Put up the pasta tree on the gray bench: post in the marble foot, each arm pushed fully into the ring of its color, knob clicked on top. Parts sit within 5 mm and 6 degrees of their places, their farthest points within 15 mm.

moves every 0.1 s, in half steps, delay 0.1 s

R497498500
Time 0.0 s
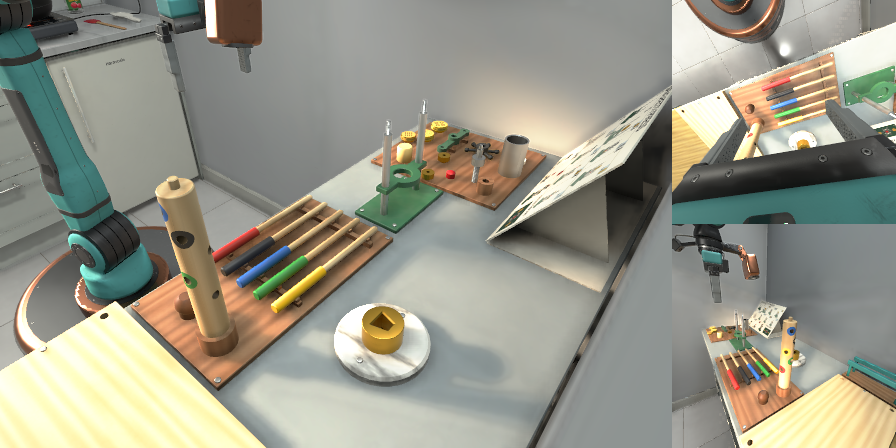C537 R454558424500600500573500568110

E509506
E530521
E551535
E557539
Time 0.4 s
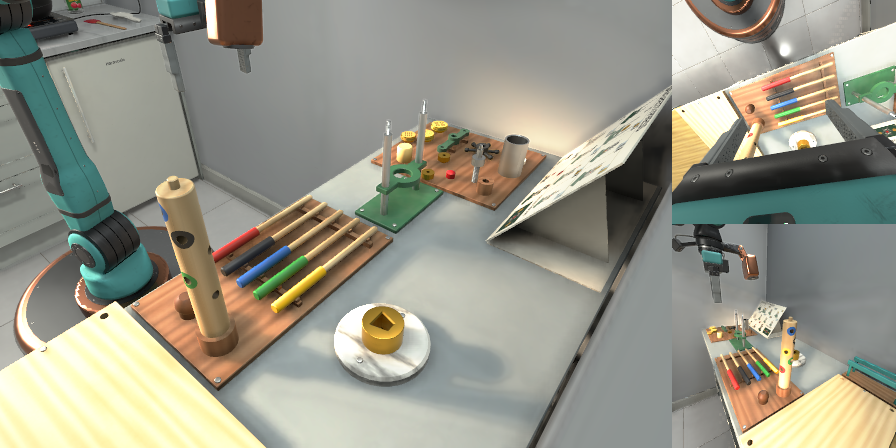C537 R454558424500600500573500568110

E542529
hold
hold
hold
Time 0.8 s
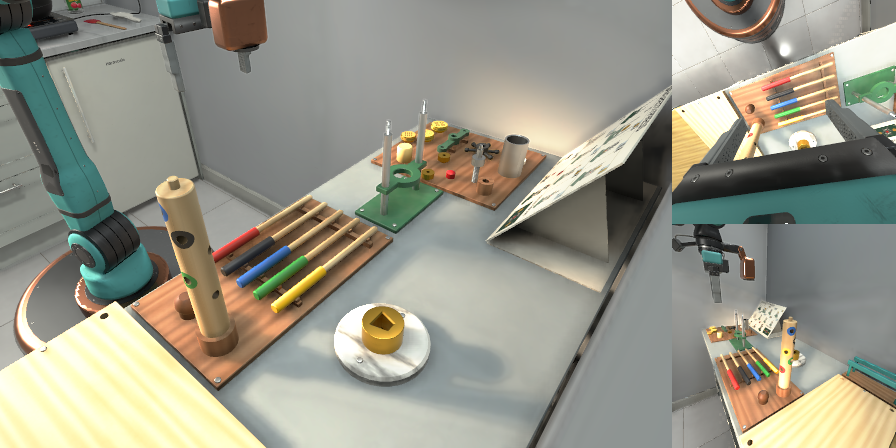C537 R454558424500600500573500568110

hold
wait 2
R499496483500492500460
R499492463500482500500
R498486435500470500500
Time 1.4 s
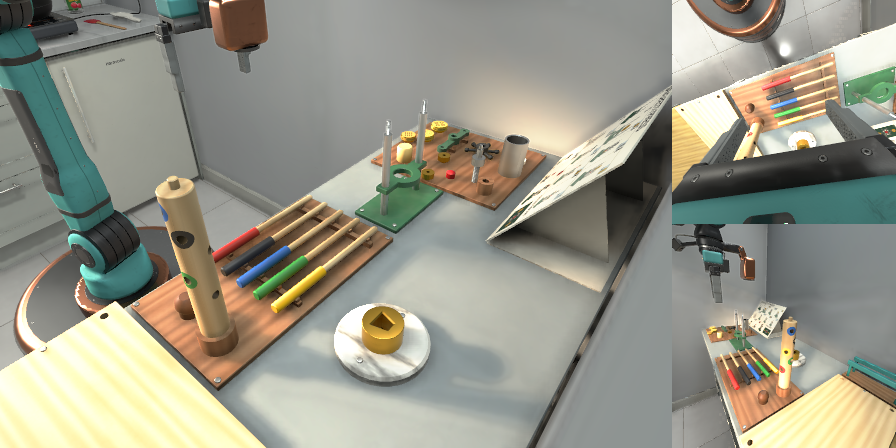C537 R454558423500600500572500570100

R496478419500462500500
R496468409499456499500
R497462407499454498500
R498458406499452498500
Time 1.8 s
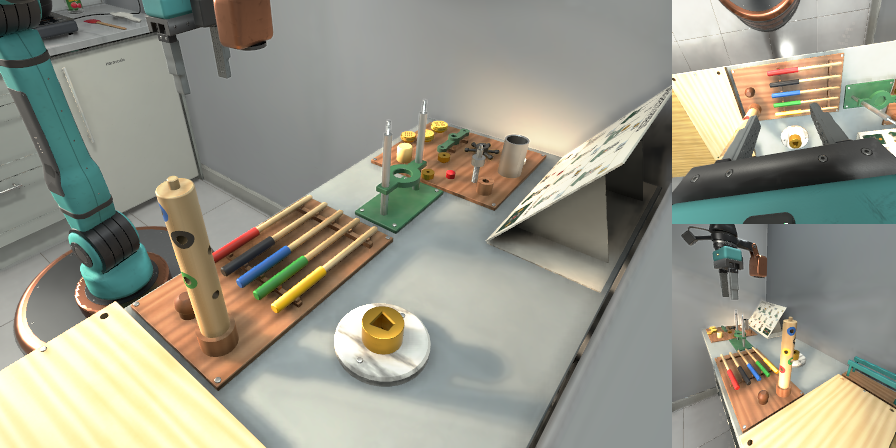C537 R454554409500600500554500584070

R497458406500452500500
R498460403500452500500
R498466401498452501500
R498474399498452501500
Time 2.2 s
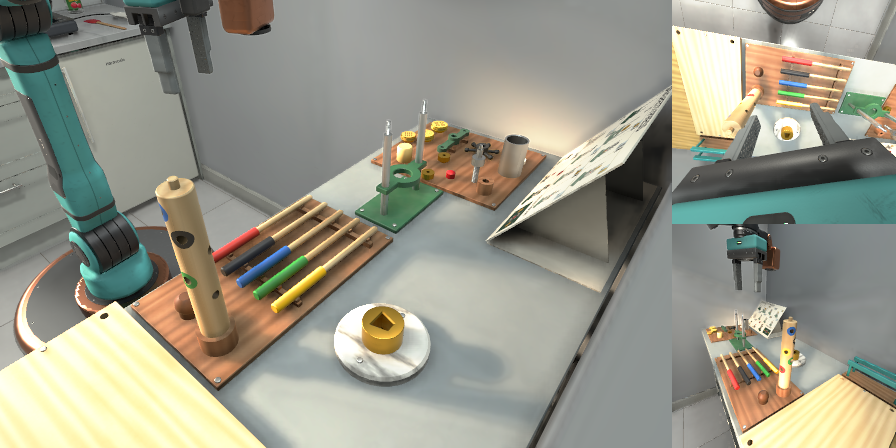C537 R454548393501600500529499596070

R499484399498454501500
R498500401500454500500
R499516403500454500500
R500536414500454500500
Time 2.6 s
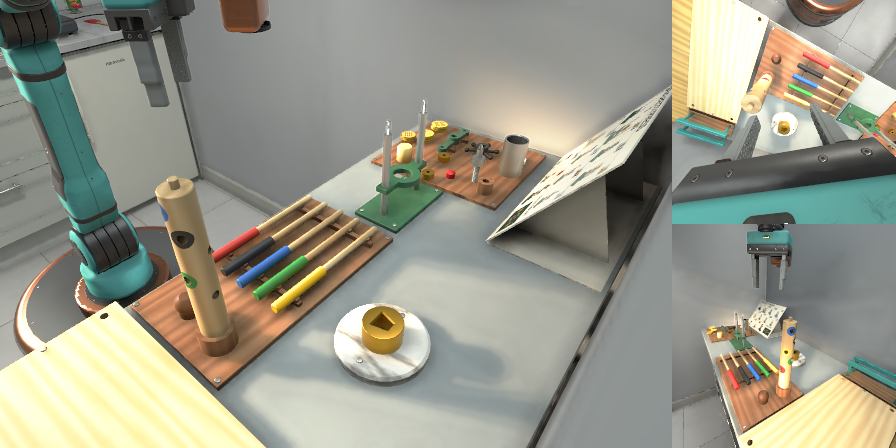C537 R454546378500600500505500600070

R500550428498456500500
R500554452498462500500
R498548471498472500500
R499532487500482500500
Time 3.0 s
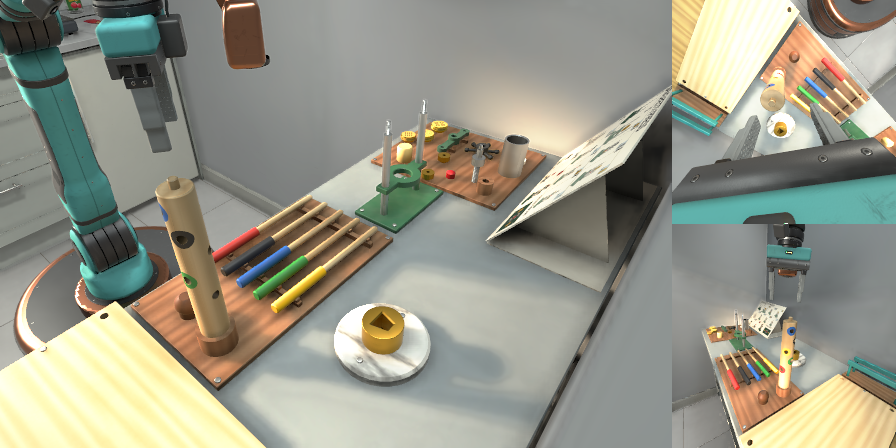C537 R454553365500600500479500598070

R499516496
hold
R499500502
hold
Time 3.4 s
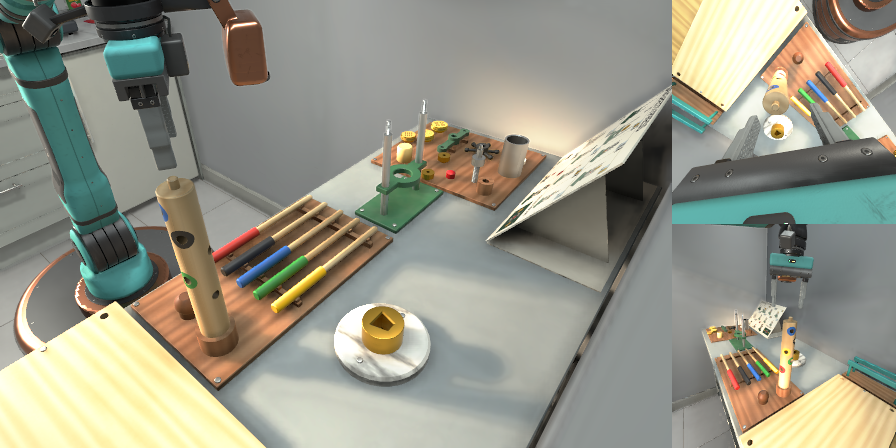C537 R454558363500600500471500596070

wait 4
R497496503
hold
R497496503
hold
hold
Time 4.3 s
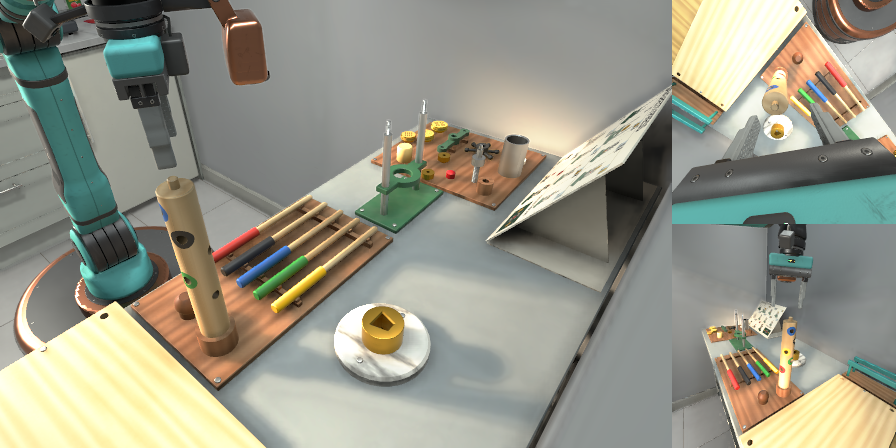C537 R454557363500600500471500596070

R500512487
R501530475
R501560475
R500582485
R499588498
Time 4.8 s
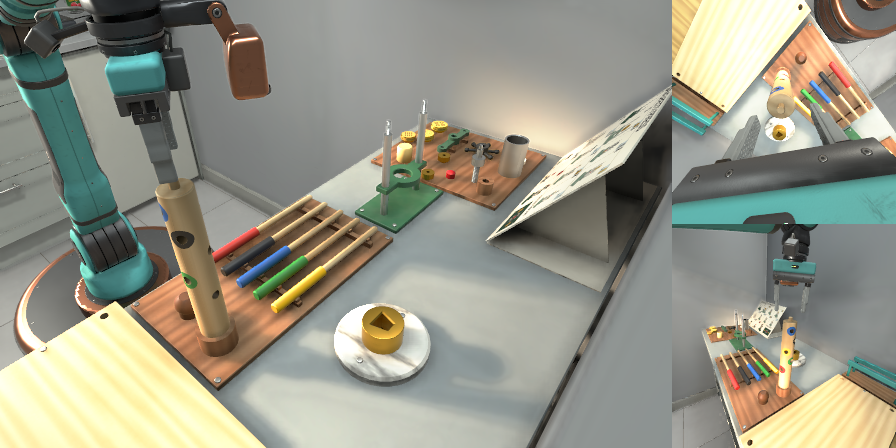C537 R455562360500600500471500596070

R498582501
R498570501
R498556501
R498536501
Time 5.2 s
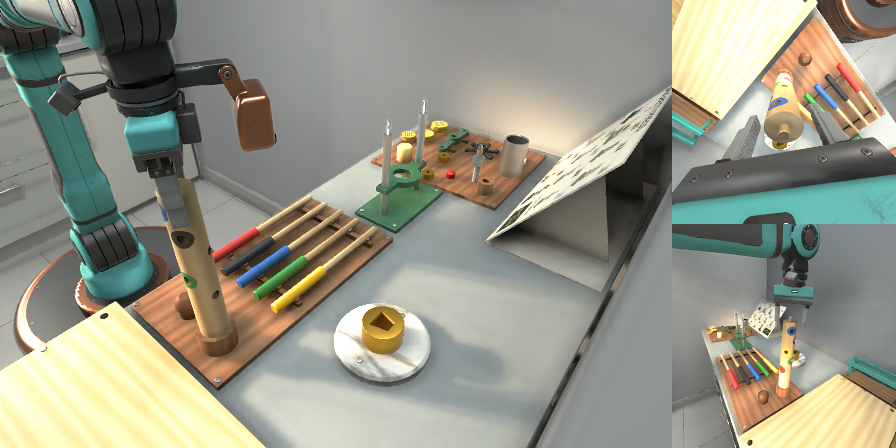C537 R455577360500600500471500596070

R499518502
R499506502
hold
hold
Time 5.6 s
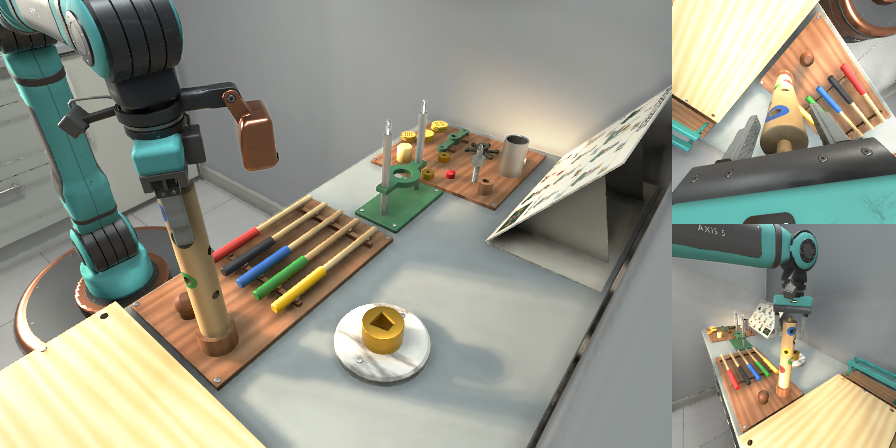C537 R455582360500600500471500596070

R498496501499500502460
R498496501499500502460
R498498501500500500460
R499498502500500500460
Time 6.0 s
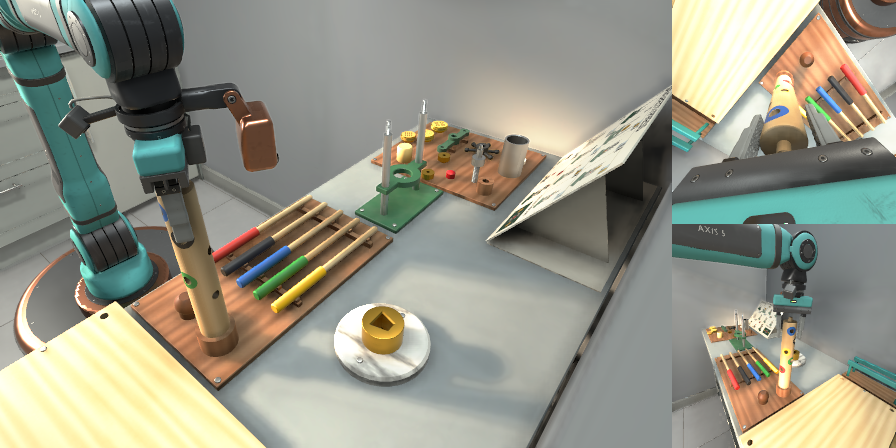C537 R454582360500600500471500596047

R499498502500500500490
R499498502500500500490
R498498501500500500490
hold
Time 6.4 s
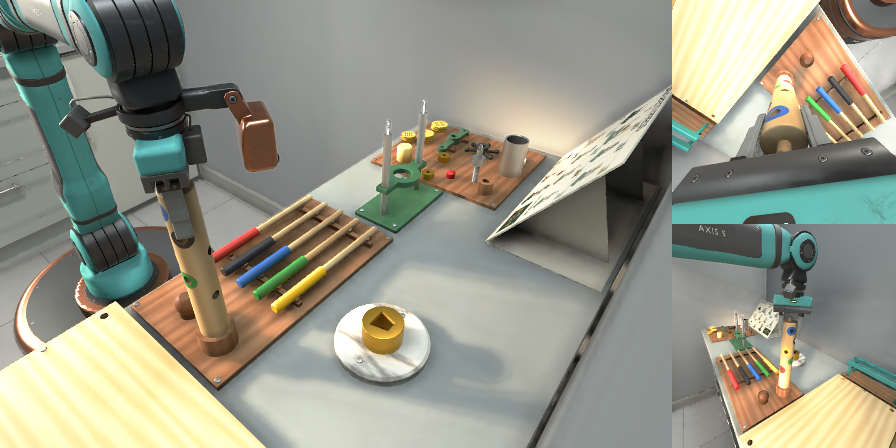C537 R455582360500600500471500596045

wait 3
R499474502
R499448502
R501418502498510499500
R508402500498522499500
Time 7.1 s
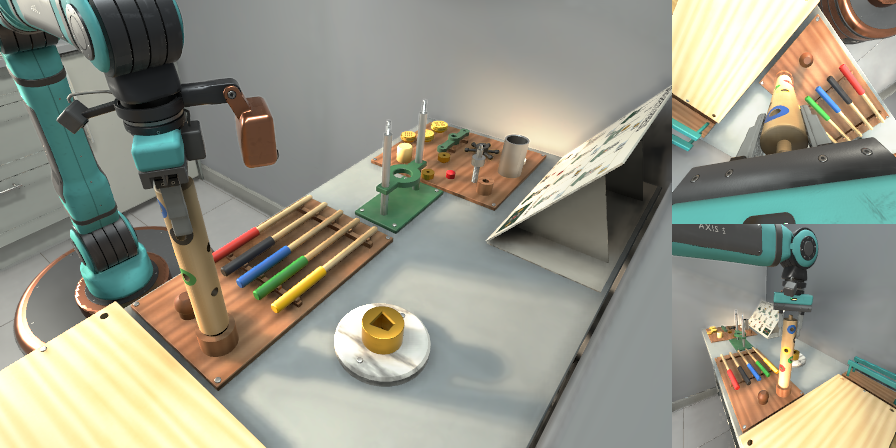C537 R455579360499600500471500596045

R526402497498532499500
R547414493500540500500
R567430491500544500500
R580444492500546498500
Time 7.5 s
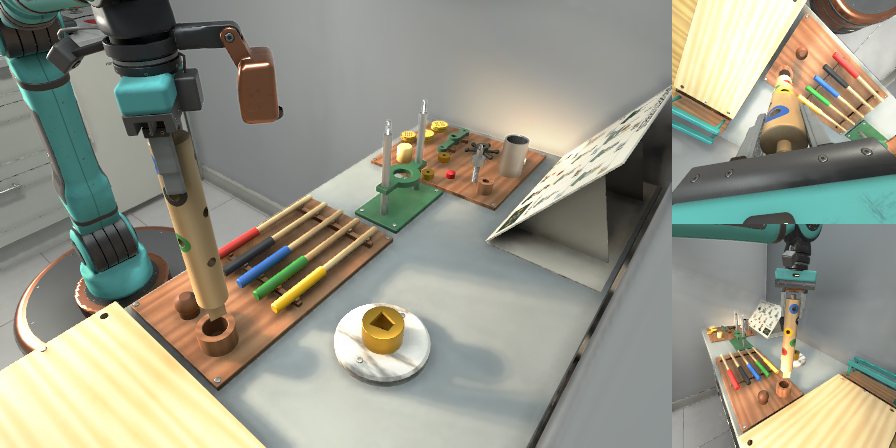C537 R458563359499600500487500599045

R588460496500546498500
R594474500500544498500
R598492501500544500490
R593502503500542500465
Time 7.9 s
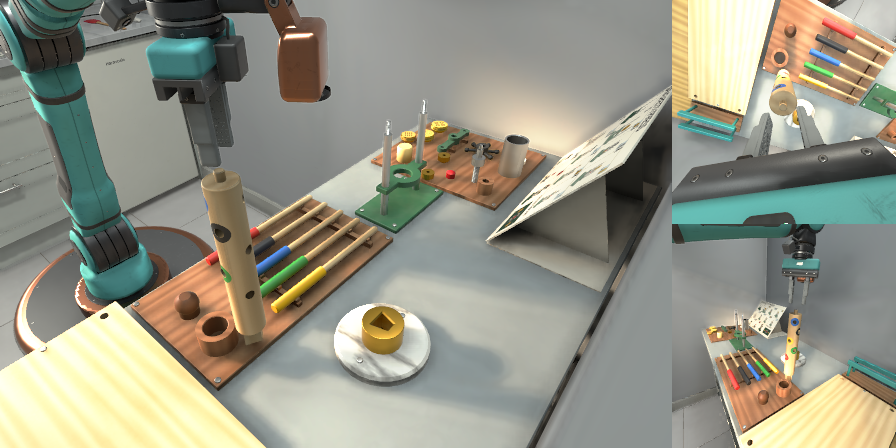C537 R473556358500600500514500599035

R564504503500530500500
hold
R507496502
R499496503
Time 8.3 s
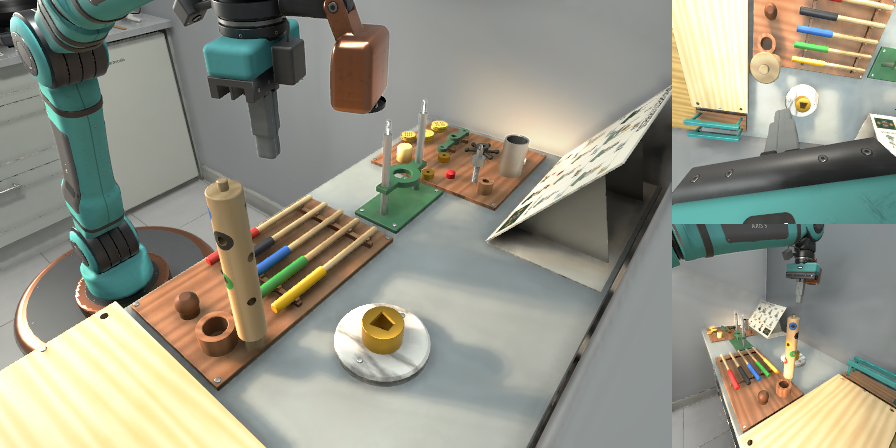C537 R485556358500600500533500594000

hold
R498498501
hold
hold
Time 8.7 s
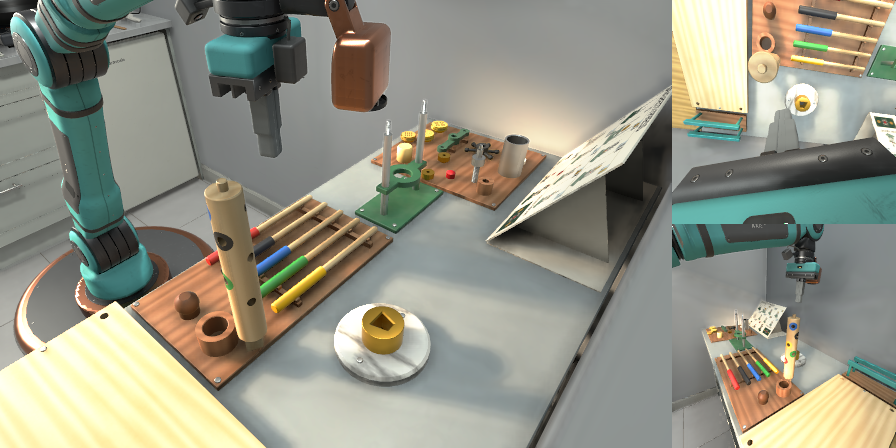C537 R485556358500600500533500594000

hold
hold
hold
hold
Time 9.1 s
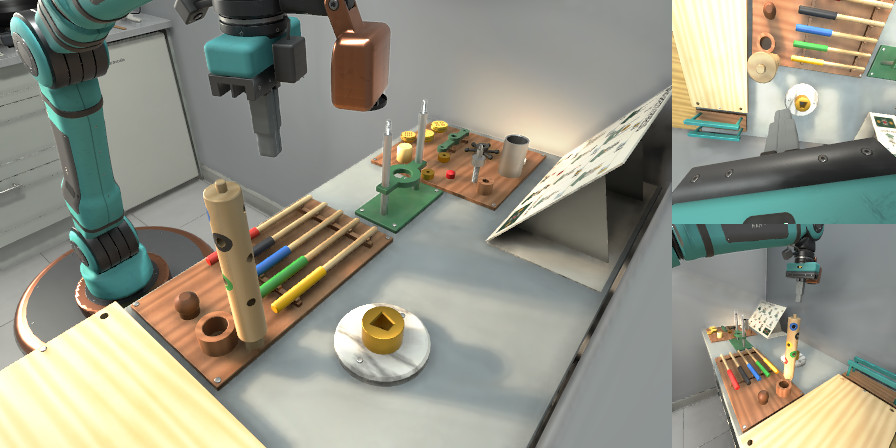C537 R485556358500600500533500594000

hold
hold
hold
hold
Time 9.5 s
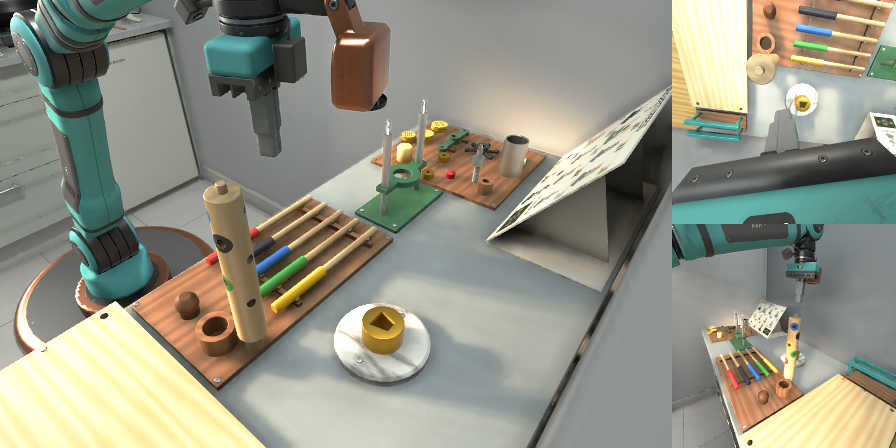C537 R485556358500600500533500594000

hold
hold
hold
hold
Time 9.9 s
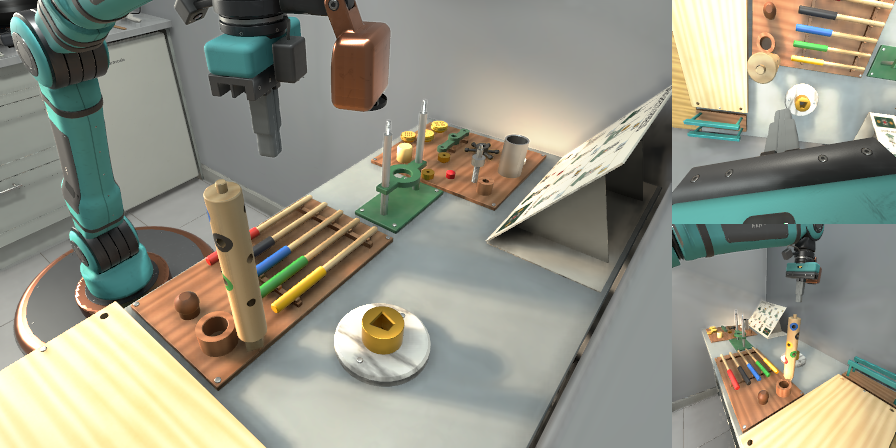C537 R485556358500600500533500594000

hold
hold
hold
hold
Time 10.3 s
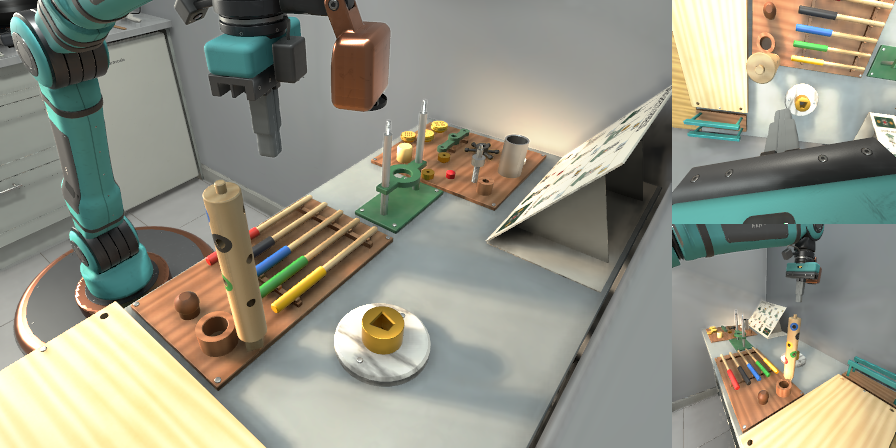C537 R485556358500600500533500594000

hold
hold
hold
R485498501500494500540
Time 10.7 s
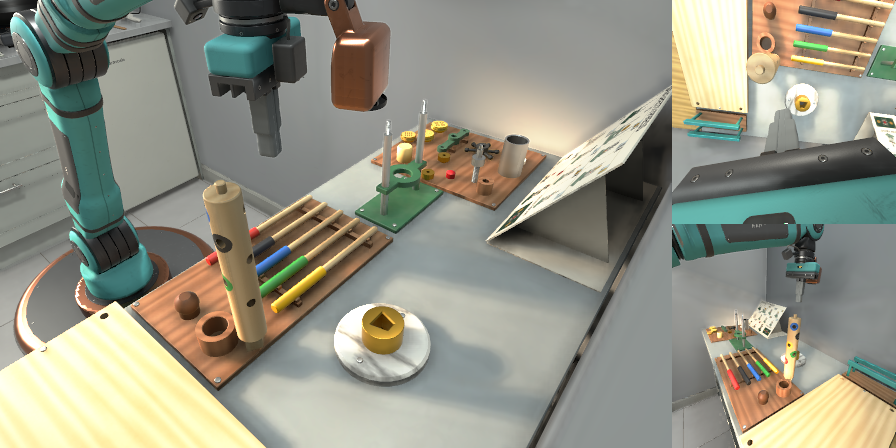C537 R485556358500600500533500594000

R470500500500484500540
R452502502500474500540
R440502502500466500540
R434508501500464500524
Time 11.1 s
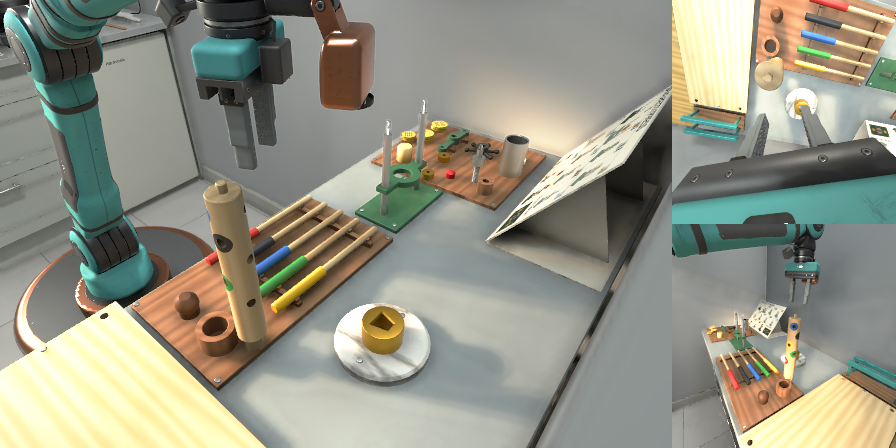C537 R481557358500600500523500597055

R436512499500464500500
R449514500500470500500
R466514501500476500500
R480512501500486500500
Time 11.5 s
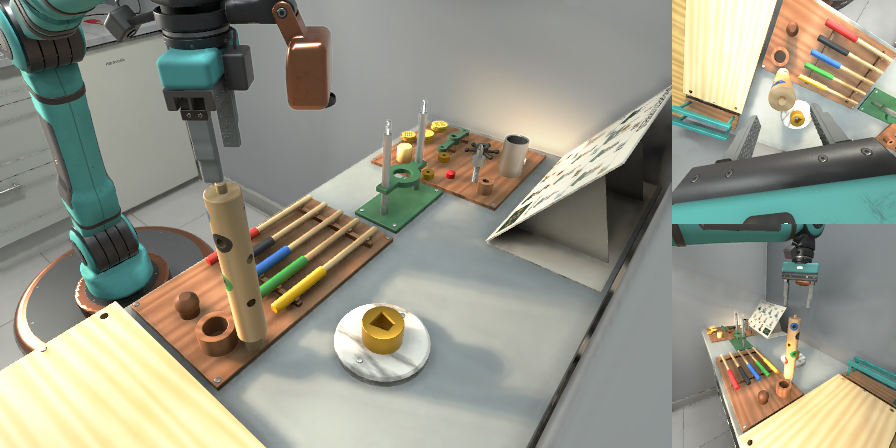C537 R471559358500600500504500600069

hold
hold
R498498502500498500500
hold
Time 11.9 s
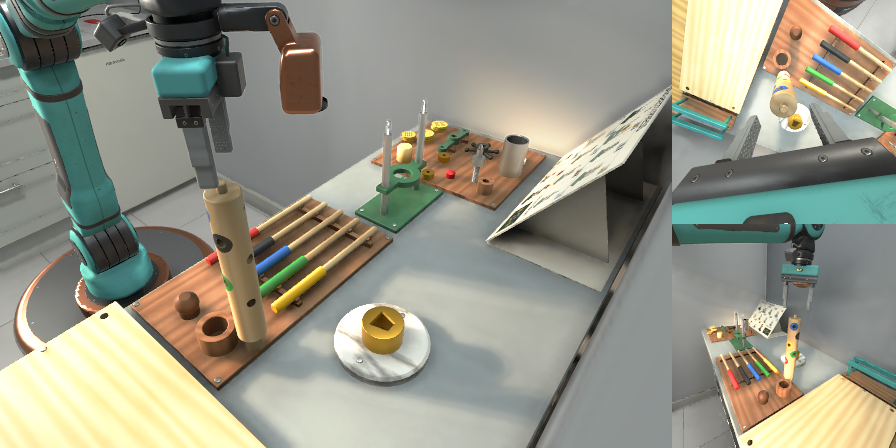C537 R469560358500600500499500600069

hold
hold
R498516500
R498538500498500498500
R498562500
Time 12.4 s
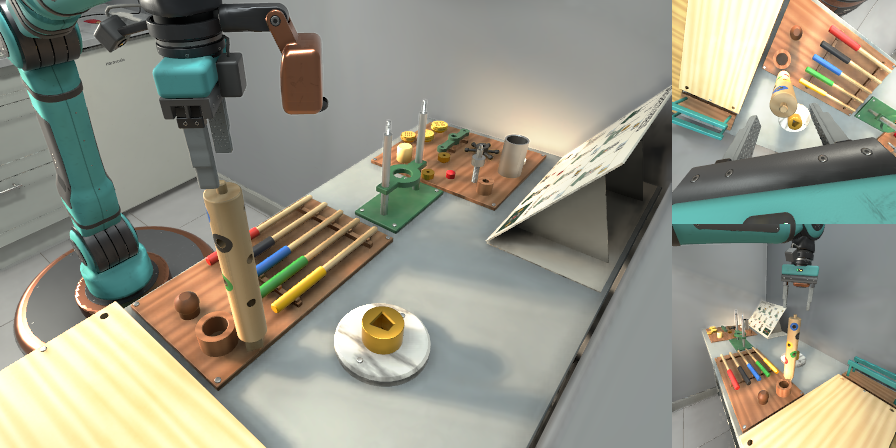C537 R469561358500600500498500600069

R498576500
R498578500
R498572500
R498558502
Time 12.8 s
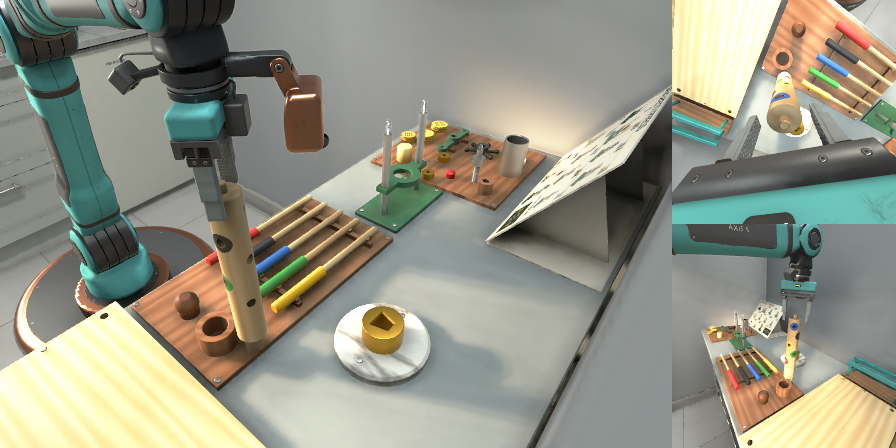C537 R469571358500600500498500600069

R498546502
R498530502
hold
R498504502
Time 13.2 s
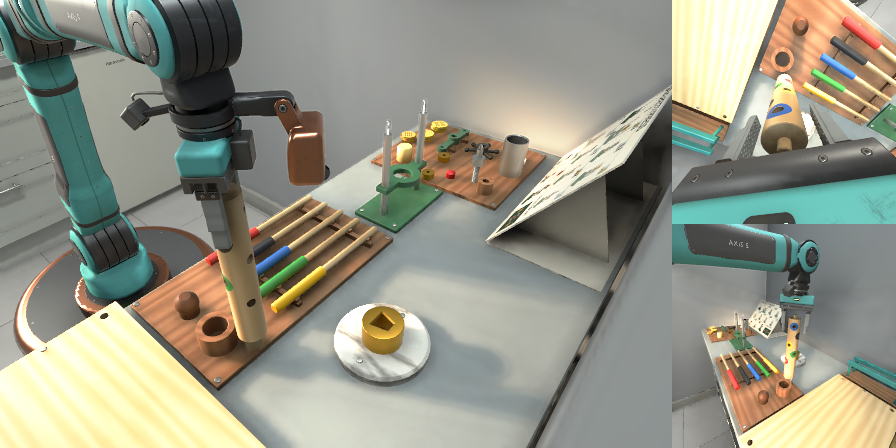C537 R469582358500600500498500600069

hold
R498498500500500500460
R498498500500500500460
R498498500500500500460
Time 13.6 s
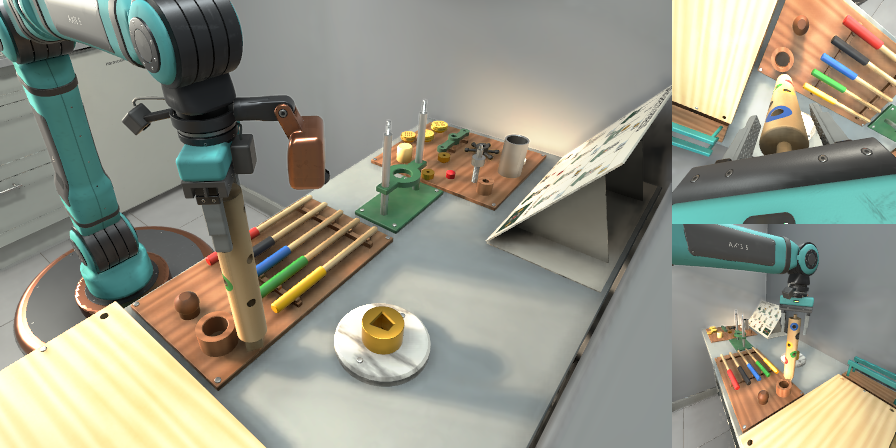C537 R469583358501600499498501600067

R498498502500500500460
R498498502500500500490
R498498502500500500490
R498498502500500500490
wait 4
R502476500500502500500
R508452500500504500500
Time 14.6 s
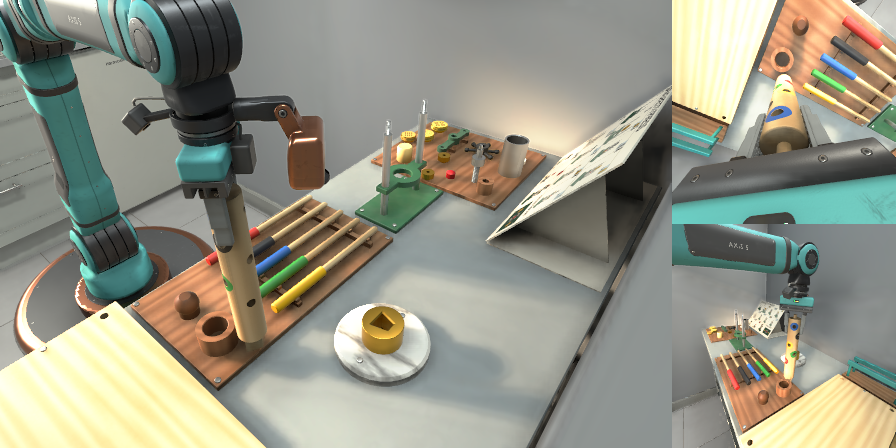C537 R469583358500600500498500600046

R522428502500514500500
R536416504500526500500
R558422503498536500500
R576438504498542500500
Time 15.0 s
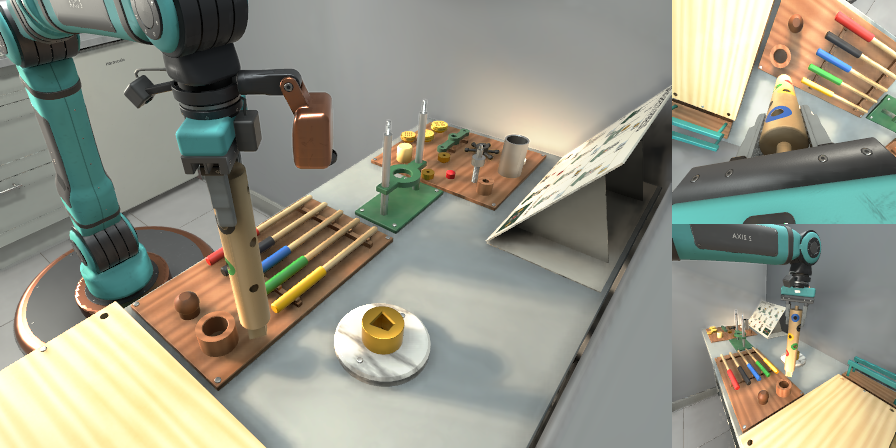C537 R473574358500600500505500600046

R593458506500544500500
R598472505500544500500
R602482506500544498500
R602490505499542498500
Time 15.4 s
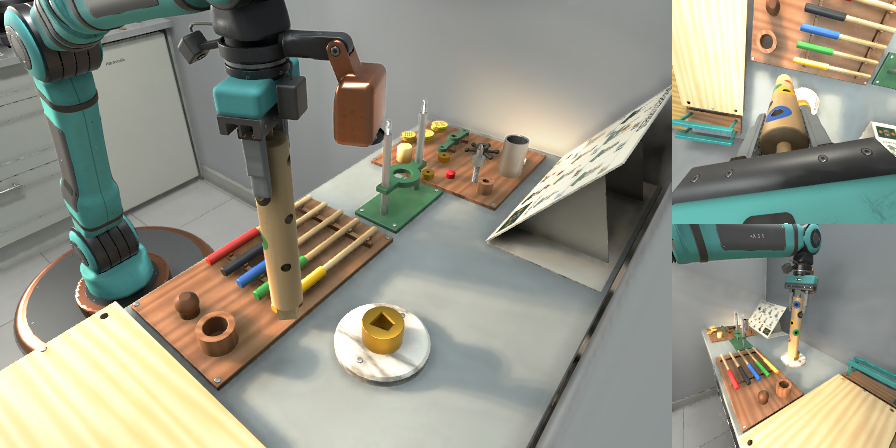C537 R487565358500600500530500595046

R604496507499542498500
R602502505500542500500
R598506504500542500500
R588512504500538500500
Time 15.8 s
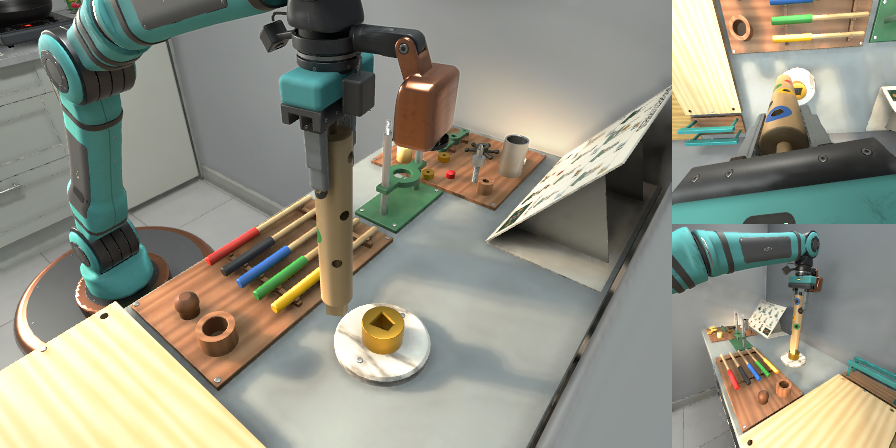C537 R505565359500600500553500585045

R570514504502532499500
R551514505502524499500
R528508502500516500500
R513504499
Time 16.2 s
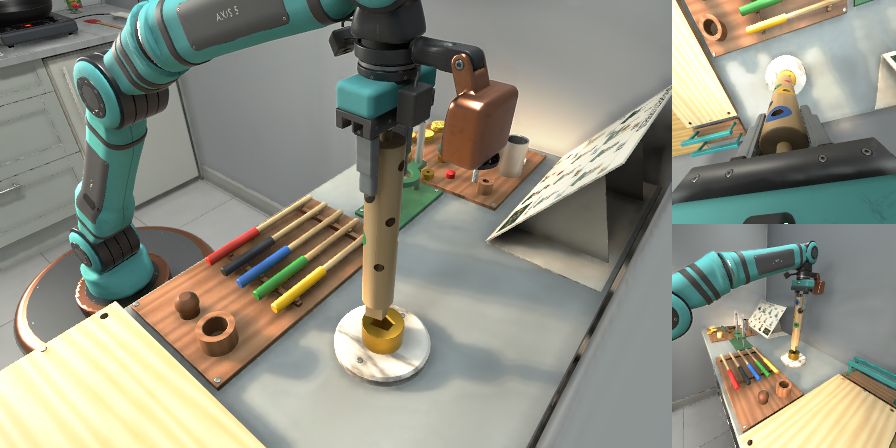C537 R519568360500600500569500572045

hold
hold
hold
hold
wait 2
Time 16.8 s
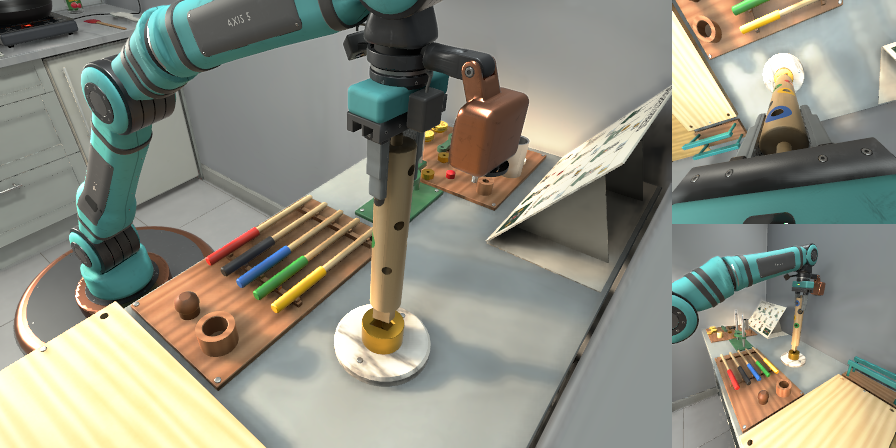C537 R521569359500600500572500570045

hold
R494496500
hold
R494494500
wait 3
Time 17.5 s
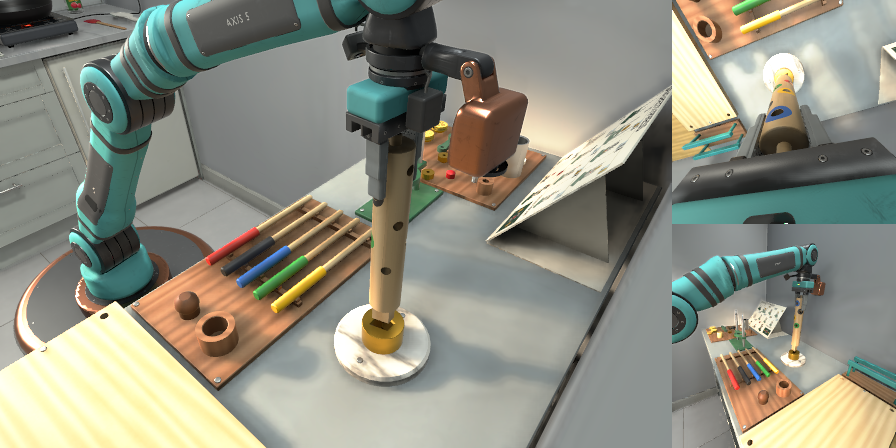C537 R520569359500600500572500570045

R497502500
R496508501
R496512501501500499500
R496514501
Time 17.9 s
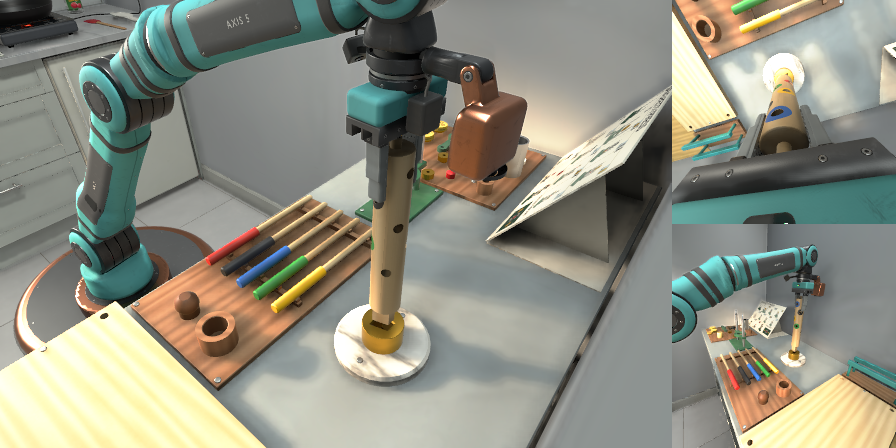C537 R520570359500600500572500570045

R494516500
R497518500
R497522500
R497528500
